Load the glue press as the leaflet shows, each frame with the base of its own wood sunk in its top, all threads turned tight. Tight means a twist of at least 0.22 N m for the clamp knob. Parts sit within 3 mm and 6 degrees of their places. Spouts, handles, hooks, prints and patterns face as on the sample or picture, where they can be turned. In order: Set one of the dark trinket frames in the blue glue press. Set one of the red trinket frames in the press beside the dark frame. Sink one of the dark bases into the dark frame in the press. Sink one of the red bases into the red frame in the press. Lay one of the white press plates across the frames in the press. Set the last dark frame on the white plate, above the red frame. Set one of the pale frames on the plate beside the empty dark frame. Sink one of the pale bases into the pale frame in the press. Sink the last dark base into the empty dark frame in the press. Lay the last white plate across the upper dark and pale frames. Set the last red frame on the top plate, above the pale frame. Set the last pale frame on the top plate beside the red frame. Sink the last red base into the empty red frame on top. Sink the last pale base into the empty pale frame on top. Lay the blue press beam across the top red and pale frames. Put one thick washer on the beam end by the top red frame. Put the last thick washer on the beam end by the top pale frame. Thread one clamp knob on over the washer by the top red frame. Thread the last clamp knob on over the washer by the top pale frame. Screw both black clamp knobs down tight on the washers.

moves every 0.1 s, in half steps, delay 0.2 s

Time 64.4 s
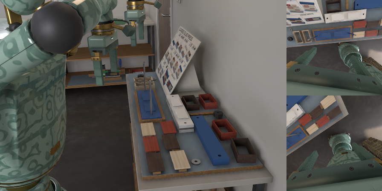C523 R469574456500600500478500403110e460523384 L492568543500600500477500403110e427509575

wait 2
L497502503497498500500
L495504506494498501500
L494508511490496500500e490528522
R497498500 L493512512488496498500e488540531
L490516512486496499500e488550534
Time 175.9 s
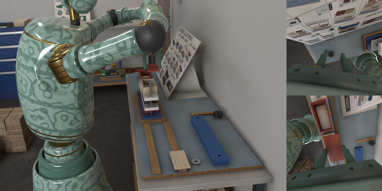C523 R501592543500600498599500511047e505545471 L508612632499600501465500406040e451563675

R478534575 L500598500500476497500
R486538546 L500574497500482497500
R493538518 L498548499500490500500
R499528502 L500524497500496500500
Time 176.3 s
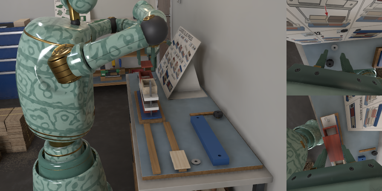C523 R497597559500600498599500511047e507547488 L508631633499600501481501402040e450573676

R501516498 L500508497
R500508500
R498504499
R498502499
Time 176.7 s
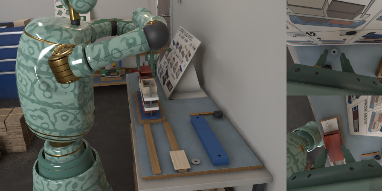C523 R496603560500600500599500511047e508550488 L508636633499600501484501401040e450574676

hold
R500500500
hold
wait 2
R497506500
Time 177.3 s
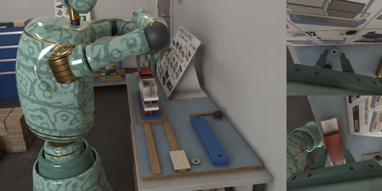C523 R496603560500600500599500511047e508550488 L508636633499600501484501401040e450574676

R497514500
R500516500
R500514500
R498510499
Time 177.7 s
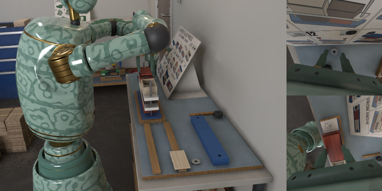C523 R496606560500600500599500511047e508552488 L508636633499600501484501401040e450574676

R498506499
hold
R500500500
hold
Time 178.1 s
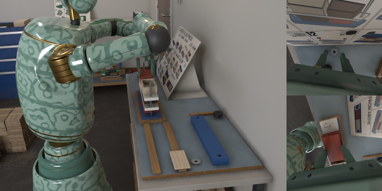C523 R497607560500600500599500511047e508553488 L508636633500600501484501401040e450574676

R498500499501500498510
R498500499501500498504
hold
hold
hold
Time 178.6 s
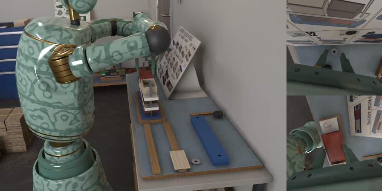C523 R497608560501600500599499511051e508554488 L508636633499600501484501401040e450574676

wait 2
R498484499
R498466499
R500440490
R503422474499498502509
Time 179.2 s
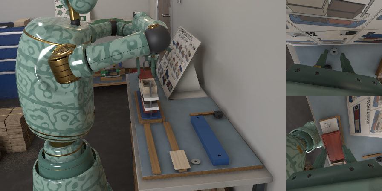C523 R497604559501600500599499511051e508551487 L508636633499600501484501401040e450574676

R510426446
R516446420
R519476403e488498406
R520502395e487520398
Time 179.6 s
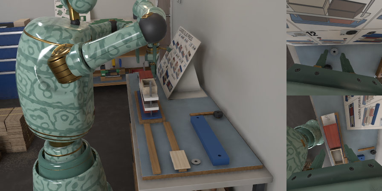C523 R500589546500600500599500511060e504541476 L508636633500600501484501401040e450574676

R520516393e482530395 L500500500
R521520394e477536402
R520522393e466536398
R520524393
